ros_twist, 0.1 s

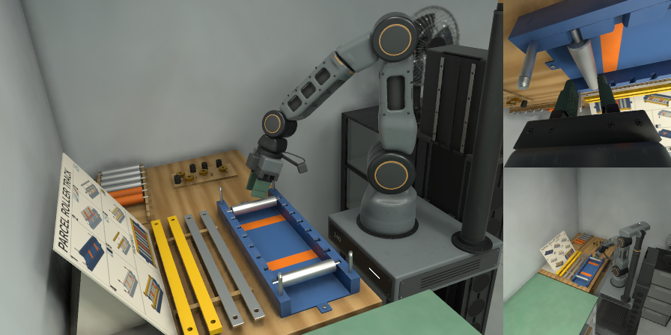R 365 -159 79, 41 -1 -91, 5 100 2, 34. Base. Camera 691 813 616, -28 -86 -42, -94 34 -8

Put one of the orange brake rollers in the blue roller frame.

twist: {linear: {x: 0.160, y: -0.105, z: 0.092}, angular: {x: 0.53, y: -0.12, z: -1.37}}
gripper: {position: 0.034}
cmd_vel: {linear: {x: 0.000, y: 0.000}, angular: {z: 0.00}}
